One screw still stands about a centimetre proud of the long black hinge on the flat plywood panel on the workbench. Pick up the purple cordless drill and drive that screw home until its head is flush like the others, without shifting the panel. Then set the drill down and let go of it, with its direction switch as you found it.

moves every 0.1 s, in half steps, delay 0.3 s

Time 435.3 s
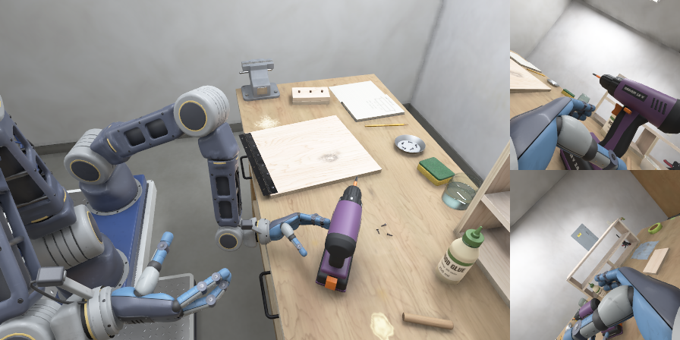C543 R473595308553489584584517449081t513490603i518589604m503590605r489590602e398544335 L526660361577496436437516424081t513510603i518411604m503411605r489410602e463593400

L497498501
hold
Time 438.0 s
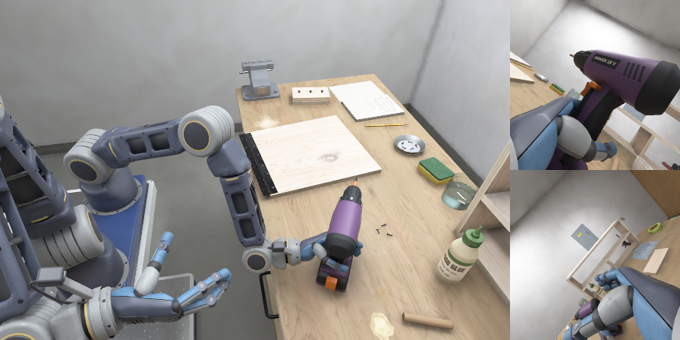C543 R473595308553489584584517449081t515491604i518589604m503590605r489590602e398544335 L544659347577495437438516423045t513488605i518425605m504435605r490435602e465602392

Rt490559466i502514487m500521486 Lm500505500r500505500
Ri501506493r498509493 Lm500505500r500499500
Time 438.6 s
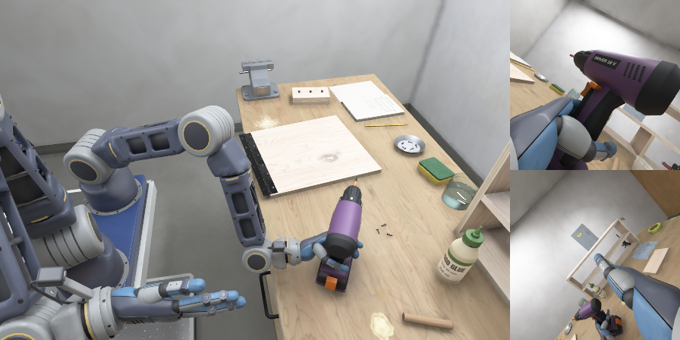C543 R473595308553489584584517449025t552584564i522617586m503626588r486617587e398544335 L544659347577495437438516423041t513488605i518425605m504444605r490441602e465602392

Rt480484512i501482511m501428455r505425462 Li500503500m500502499r500501500
Rt484488505i501489505m501465454r504454451 Lt500498500m500503499
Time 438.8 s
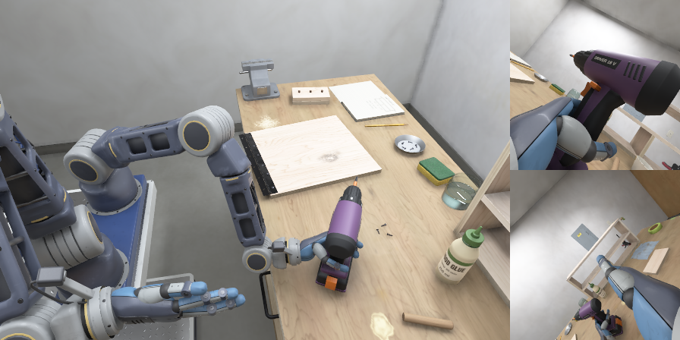C543 R473595308553489584584517449019t549584566i523614589m504618595r486613590e398544335 L544659347577495437438516423041t513488605i518425605m504444606r490440602e465602392

Rt491494502i501496501
Rt497498500i500497500m500500493r500499488 Lm500502500r500502500
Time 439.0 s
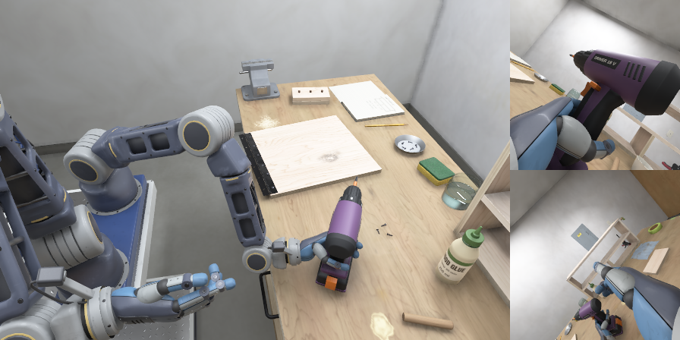C543 R473595308553489584584517449000t541575576i524600599m504550594r489557598e398544335 L544659347577495437438516423036t513484604i518427605m504444605r490440602e465602392

Rt499498501i500502498m500500495r500500495 Lm500501500
Rt499499500i500503498r500501496 Lt500493499i500505500m500503499r500503499
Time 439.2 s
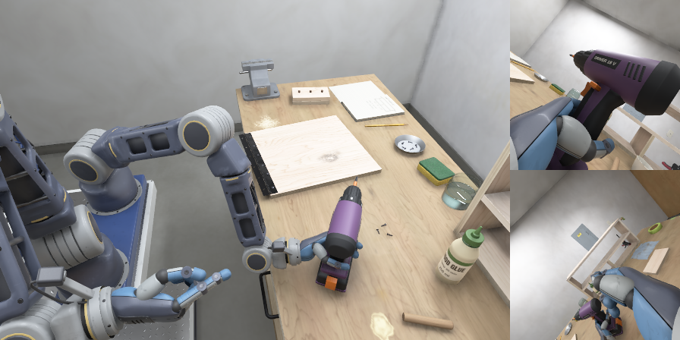C543 R473595308553489584584517449000t529568579i524592603m505534560r491531559e398544335 L544659347577495437438516423035t513483604i518427605m504445605r490440602e465602392

L498496499t501481496i500512500m500507498
Rr500501498 L498494499t502472491i500518498m500510496r500503499
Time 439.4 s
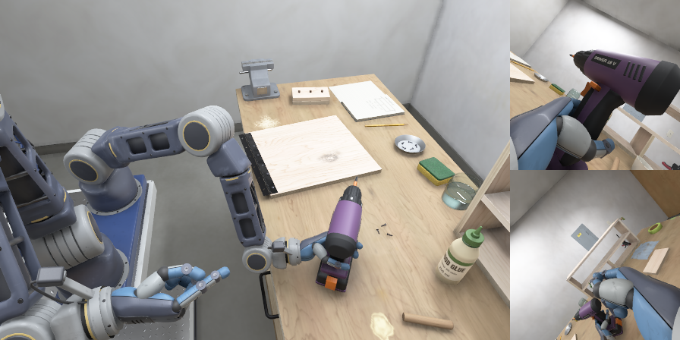C543 R473595308553489584584517449000t528567580i524588604m505534557r491530553e398544335 L544659347577495437438516423035t513484604i518427605m504445605r490441602e465602392

L497490501t502476492r500504499
L497486501t502477492i500518497m501512496r501506499
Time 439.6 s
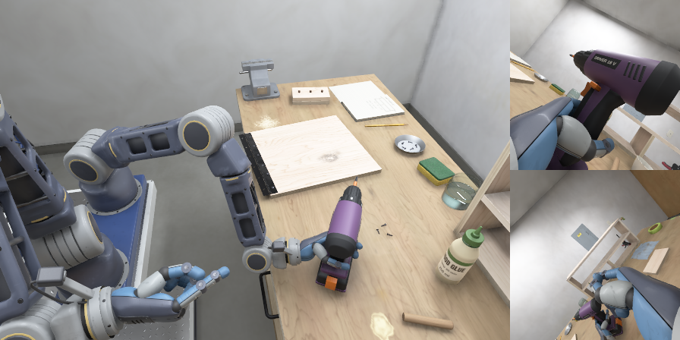C543 R473595308553489584584517449000t527566580i524589604m505534554r491531551e398544335 L544659347577495437438516423032t513482604i517429605m504446605r490442602e465602392

L497470501m501510498
L497452503500498500500t503477492i500515498
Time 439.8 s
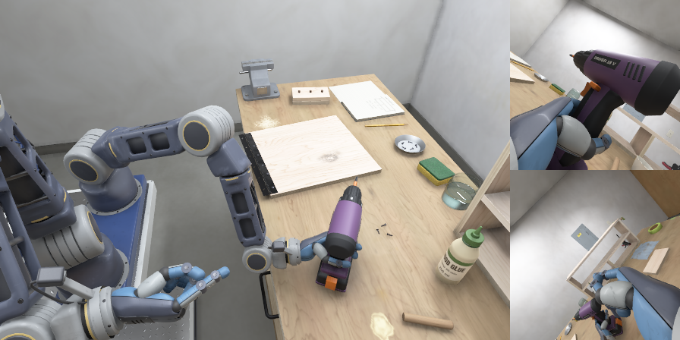C543 R473595308553489584584517449000t527566580i524589604m505534554r491531550e398544335 L544659347577495437438516423024t513477602i517432605m503448604r489442602e465601392

L491440511492500508500
L482438523485502515500t501476492i500512499m500508497r500504499
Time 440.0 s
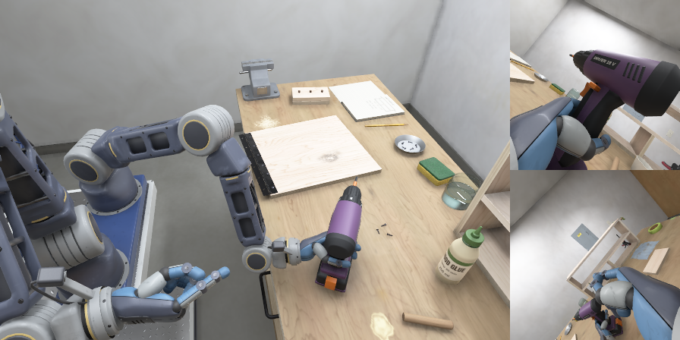C543 R473595308553489584584517449000t527566580i524589604m505534554r491532549e398544335 L544658347577495437438516423022t512477602i517435604m504450603r490444601e465601392

L476446531479502519500
L472460536475502524500
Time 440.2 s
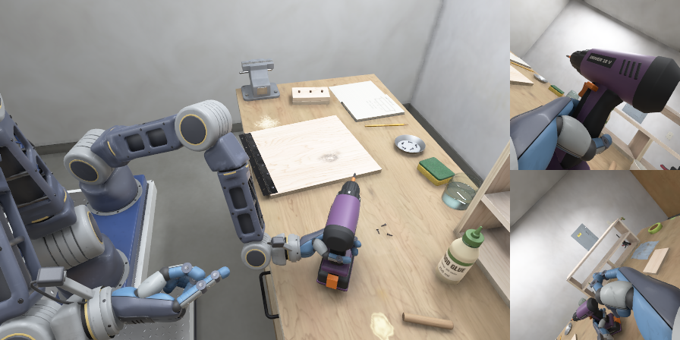C543 R473595308553489584584517449000t527566580i524589604m505534554r491532549e398544335 L544653347578494437438514423022t514477602i517436604m504450604r490445601e464598393

L469472537474502526500
R498500504 L469474539475502524500
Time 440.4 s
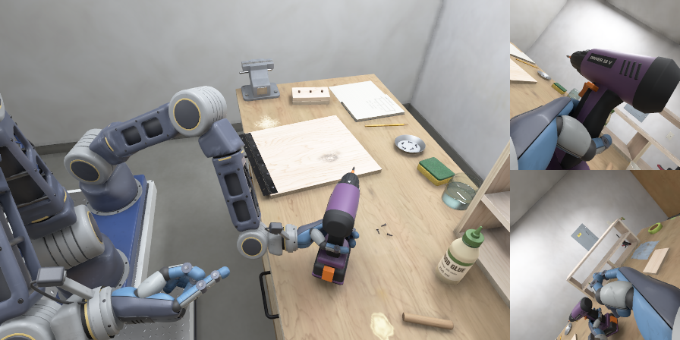C543 R473595308553489584584517449000t527566580i524589604m505534554r491532549e398544335 L542647350577494437437504422022t514477602i517436604m503450604r490446601e461591397

R512506514503492503500 L467478538477502525500
R530516528508484508500 L468480541477502525500
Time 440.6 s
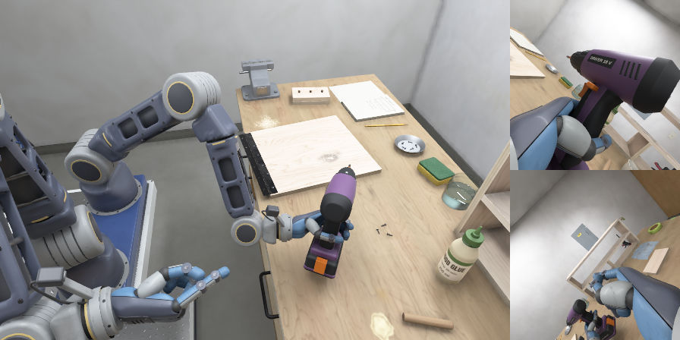C543 R473595308553489584584517449000t527566580i524589604m505534554r491532549e398544335 L539645354577494437437489423022t514477602i516435604m503450604r489446601e458585402

R548528546512478512500 L466482540475504524500
R557536561514474512500 L464482544475504524500
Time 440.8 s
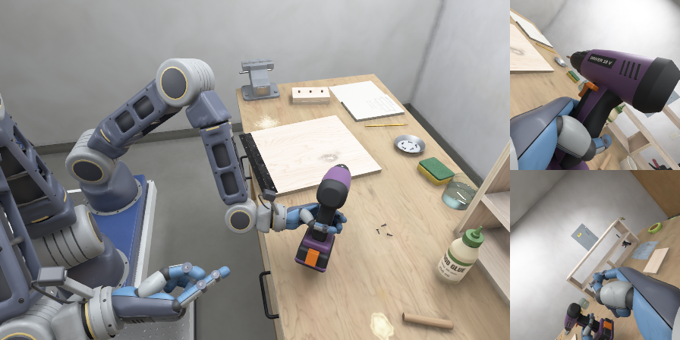C543 R473595308553489584584517449000t527566580i524589604m505534554r491532549e398544335 L535643358577494437438475426022t514477602i516435604m503450604r489446601e455580407

R559542572516470513500 L462482545477504525500
R555548580515472515500 L463482547477504525500
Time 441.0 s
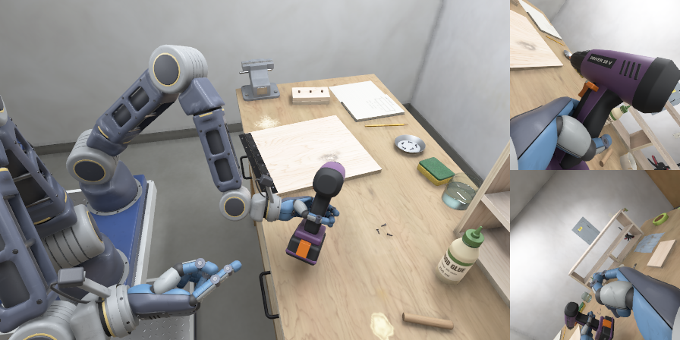C543 R477598312547488587587522456000t527566580i524589604m505534554r491532549e400544333 L532641363577494437440462430022t514477602i516435604m503450604r489446601e451575412

R549550584514474514500 L459484550477506525500
R544550586512474512500 L458482554477508525500t500476492
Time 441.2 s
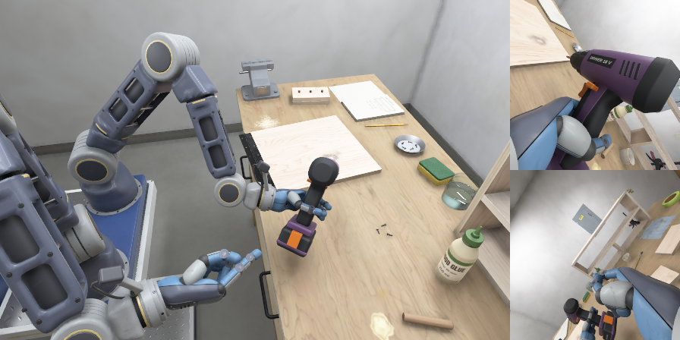C543 R484602319538484591590529467000t527566580i524589604m505534554r491532549e404545329 L528640367577494436443449436022t514477602i516435604m503450604r489446601e447570418

R536550589512476512500 L457482556477510525500
R529552592512476512500 L456482558478510526500
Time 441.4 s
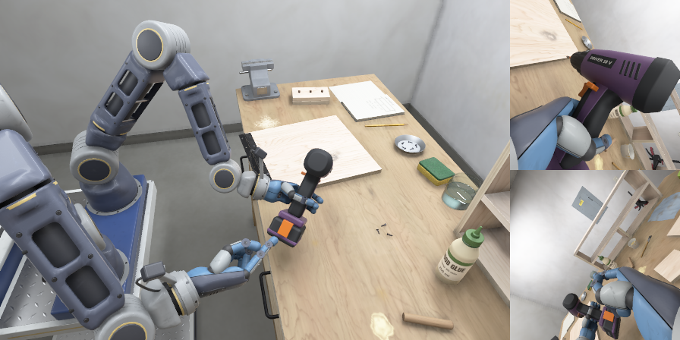C543 R490608328529481594591535479000t527566580i524589604m505534554r491532549e411547325 L524639372576495435447438442022t514477602i516435604m503450604r489446601e441566424

R520552593512478512500 L453482560479514524500
R513552592511478511500 L451480564477516523500
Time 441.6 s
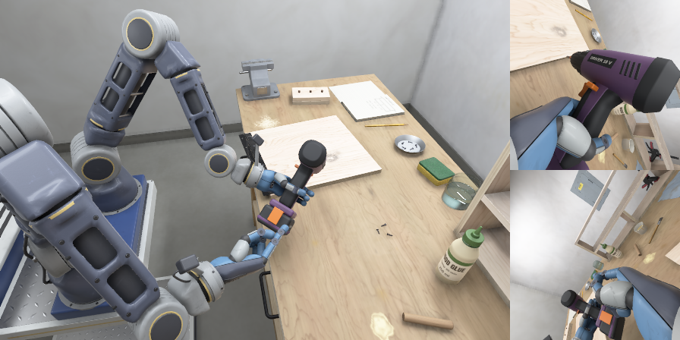C543 R494613338520477595591540490000t527566580i524589604m505534554r491532549e418549322 L519637378574495433451428451022t513477602i516435604m503450604r489446601e435562430

R506550594511478511500 L451482566480518522500
R500548593512478512500 L451480564481522520500
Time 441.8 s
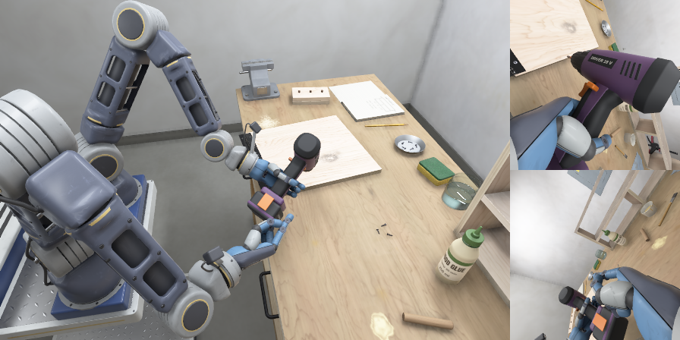C543 R497619348513473596590544500000t527566580i524589604m505534554r491532549e425553319 L515636385572495431456419460022t513477602i516435604m503450604r489446601e427560438

R491548594512476512500 L451478566481524518500
R486546596512474512500e566548502 L452476569482526516500
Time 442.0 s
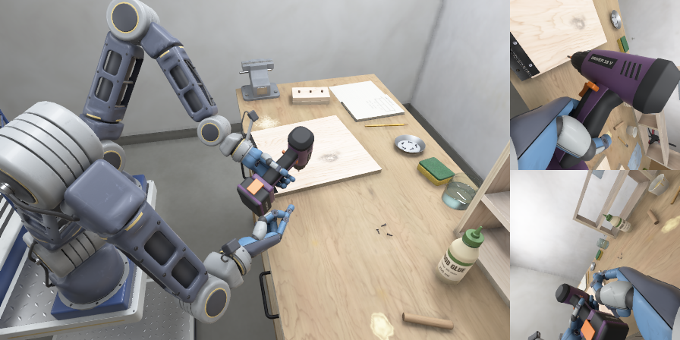C543 R499625358506470595587548510000t527566580i524589604m505534554r491532549e432556318 L509635392568494427462412471022t513477602i516434604m503450604r489446601e419561449

R479544597512474512500 L452476567484530513500t499477492i501514498
R471542596514474514500 L453478565485532509500
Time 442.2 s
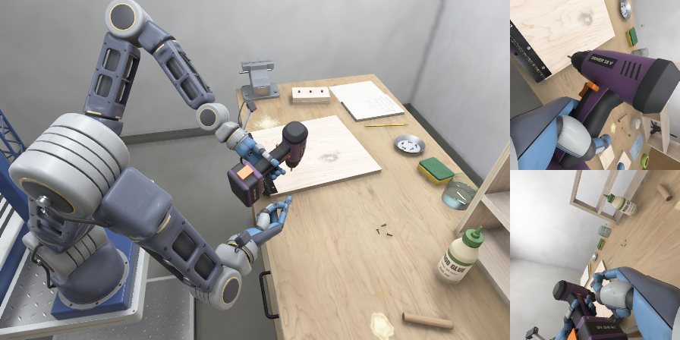C543 R498630368499465594584551520000t527566580i524589604m505534554r491532549e440561318 L504633398563493422466408481022t513477602i516434604m503450604r489446601e411566464

R461538592514472514500 L454480563484534506500
R457534586514472514500 L456480559484534506500
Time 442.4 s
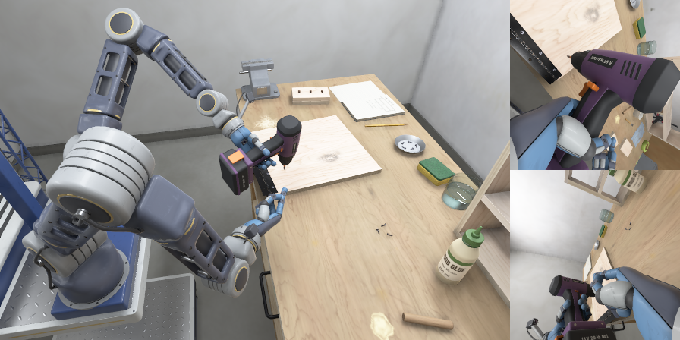C543 R497635379492460591579553531000t527566580i524589604m505534554r491532549e447566318 L498632406555491417471405490022t513477602i516434604m503450604r489446601e402577478

R456528575514472512500 L460480555485536505500e477598540
R457520562514474512500 L462482549486536503500
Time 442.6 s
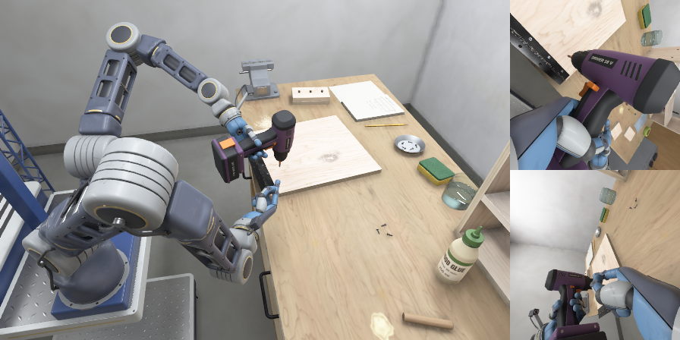C543 R493640390485455588572556541000t527566580i524589604m505534554r491532549e454571320 L493630413546488412473404499022t513477602i517435604m503450604r489445601e394589488

R460514548511478511500 L467484543488532502500
R463510537510482508500 L469484537488528502500
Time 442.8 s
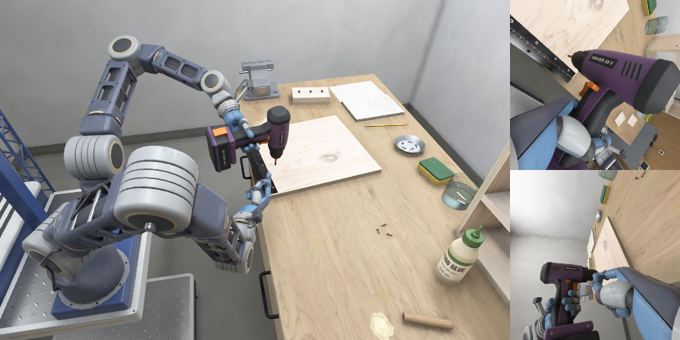C543 R488643399478449583564557552000t527566580i524589604m505534554r491532549e460577323 L488629419535483408477403509022t513477602i517435604m503450604r489445601e389601495

R471506527508486508500 L475486529489524500500
R481504520505490504500 L480488522492522499500
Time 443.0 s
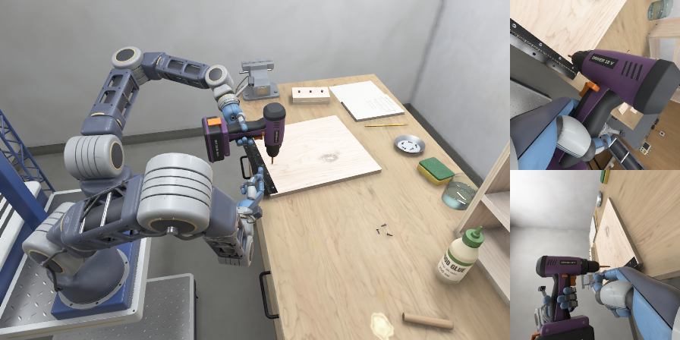C543 R484645405473444578556557560000t527566580i524589604m505534554r491532549e465582325 L484627425524478405479404517022t513477602i517435604m503450604r490445601e388611498

R489500511504494502500 L484488517494518500500
R495498502 L488488512496514498500
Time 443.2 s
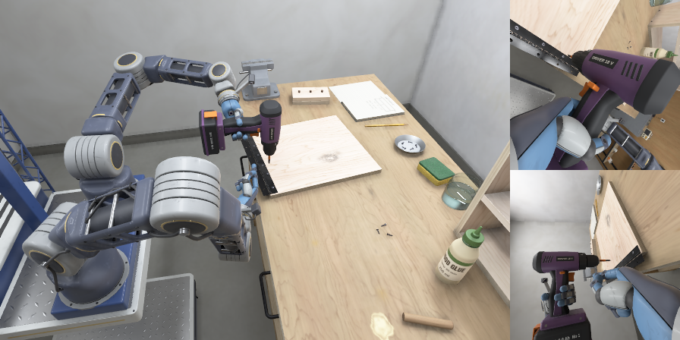C543 R480646409470440574551556566000t527566580i524589604m505534554r491532549e468586328 L480627429515474405482404523022t513477602i517435604m503450604r490445601e387616499

L491490505
hold
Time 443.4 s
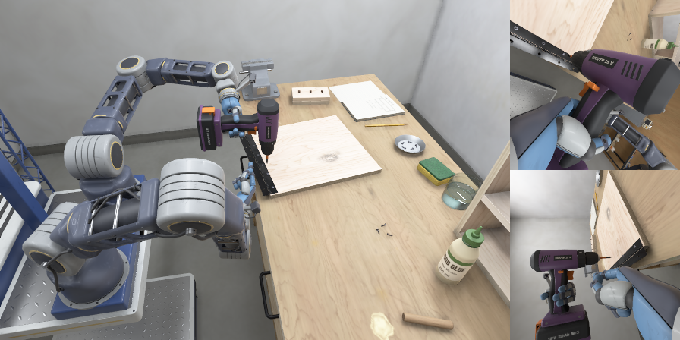C543 R478647411468439572548556568000t527566580i524589604m505534554r491532549e469588329 L478626432508471405484405528022t512477602i517435604m503450604r490445601e388619500

hold
L499494497
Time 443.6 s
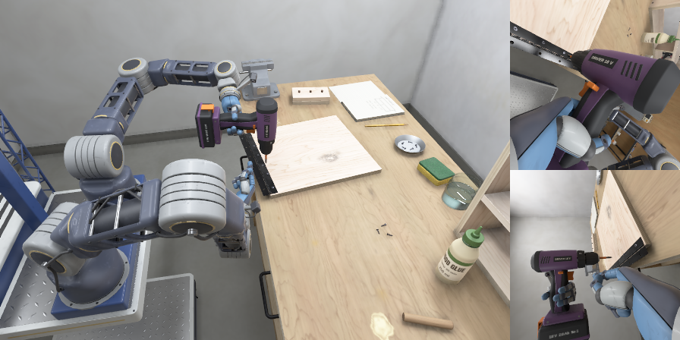C543 R478646411468438572547555569000t527566580i524589604m505534554r491532549e470588329 L477625433504469405485406530022t512477602i517435604m503450604r490445601e389621500

hold
hold
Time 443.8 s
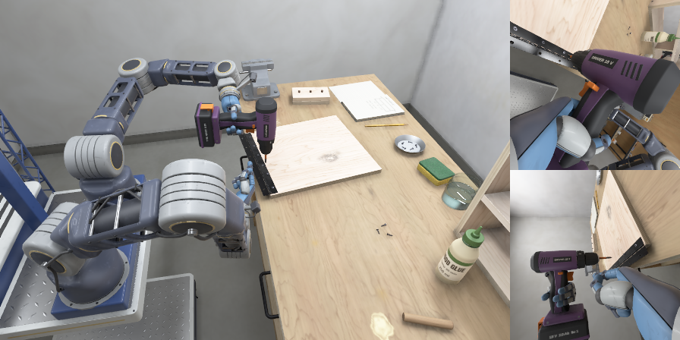C543 R478646411468438572547555569000t527566580i524589604m505534554r491532549e470588329 L477625434504469405485406530022t512477602i517435604m503450604r490445601e389621500

hold
hold
hold
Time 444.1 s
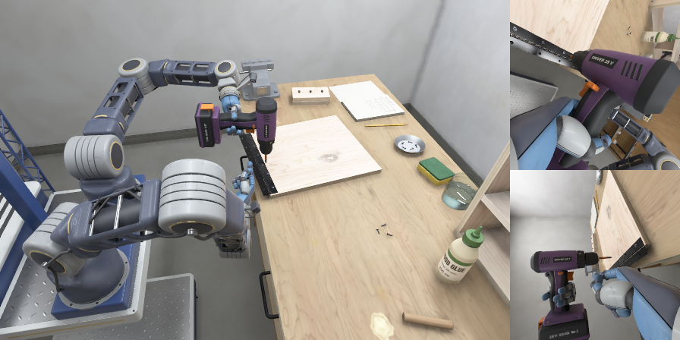C543 R478646411468438572547555569000t527566580i524589604m505534554r491532549e470588329 L477625434504469405485406530022t512477602i517435604m503450604r490445601e389621500

R496498498 L498492495
hold
Lt500478493i501513499r500505499
L499494497
